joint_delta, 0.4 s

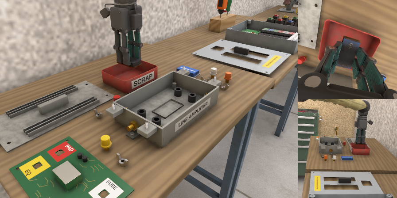R joints 129 34 42 77 -53 -78 37, 874 -308 88, 0 0 -100, -19 -98 0, 35. Torso joints 453. Camera 466 253 352, 44 -73 -52, -86 -51 -1

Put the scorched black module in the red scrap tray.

R488501489512496526502490
